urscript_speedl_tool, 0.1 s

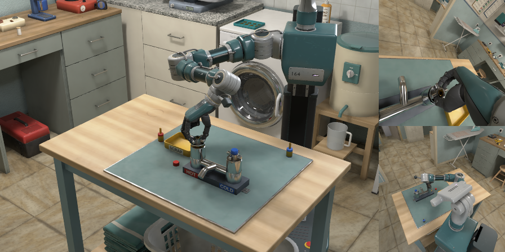R 14 855 1528, 1 100 0, -99 1 -12, 26, tips 15 25 124, 24 67 125, 6 67 125, -10 41 58, -21 41 52. Base. Camera 1001, -1 47 88, 100 1 0

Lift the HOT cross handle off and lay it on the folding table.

speedl(in_tool([-0.001, -0.006, -0.119, 0.01, -0.01, 0.04]), a=5)
rq_move(226)
set_thumb([0.000, 0.000, 0.000])
set_index([0.000, 0.000, 0.000])
set_middle([0.000, 0.000, 0.000])
set_ring([0.000, 0.000, 0.000])
set_little([0.000, 0.000, 0.000])
set_base([0.000, 0.000, 0.00])
